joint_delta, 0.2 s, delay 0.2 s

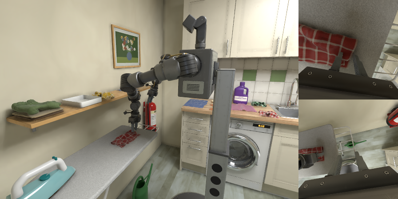R joints 98 24 -116 120 -65 -25 2, 499 -165 1101, 34 4 -94, 3 -100 -4, 40. L joints 76 2 -118 73 -57 -10 -20, 522 61 916, 8 0 -100, -5 -100 0, 34. Torso joints 948. Base. Camera -136 1072 1451, 44 -87 -23, -89 -45 -1

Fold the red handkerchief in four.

R500501501499501501498500 L487494494479511500489503 B500500500
